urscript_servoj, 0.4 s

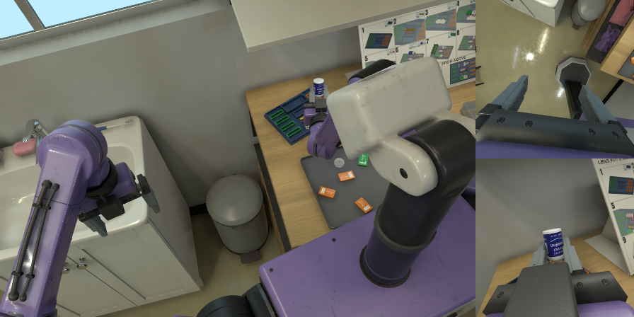R joints 108 -10 5 91 -115 -90 -166, 661 -256 928, 89 -45 -3, -45 -89 0, 31. L joints 159 80 60 120 9 -158 -67, 340 341 1205, 0 0 -100, 0 -100 0, 94. Torso joints 768. Base. Camera -71 197 1827, 56 -12 -82, -39 -91 -14
servoj([1.8906, -0.1670, 0.0875, 1.5809, -1.9990, -1.5703, -2.8918]) # right
rq_move(172) # right
servoj([2.7676, 1.3902, 1.0491, 2.0911, 0.1603, -2.7622, -1.1644]) # left
rq_move(0) # left
set_torso([0.768])
set_base([0.000, 0.000, 0.0000])

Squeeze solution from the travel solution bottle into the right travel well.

rq_move(252) # right
set_base([0.000, 0.000, -0.0003])
